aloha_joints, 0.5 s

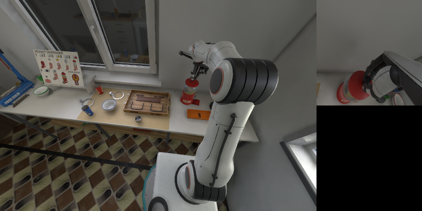R joints -1 21 89 -44 49 41, 747 -44 1063, 0 1 -100, 82 -57 -1, 21, tips 21 43 176, 34 86 178, 9 84 177, -15 61 79, -31 60 72. Torso joints 529. Base. Camera 17 164 1589, 61 7 -79, 11 -99 0
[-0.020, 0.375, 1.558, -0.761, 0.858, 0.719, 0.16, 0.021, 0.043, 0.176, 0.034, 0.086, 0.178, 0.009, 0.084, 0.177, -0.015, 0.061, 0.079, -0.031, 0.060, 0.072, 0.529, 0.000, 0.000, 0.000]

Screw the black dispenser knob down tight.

[-0.130, 0.619, 1.192, -1.142, 1.605, 1.193, 0.05, 0.022, 0.045, 0.176, 0.034, 0.085, 0.178, 0.009, 0.083, 0.177, -0.015, 0.061, 0.079, -0.030, 0.059, 0.072, 0.529, 0.000, 0.000, 0.000]
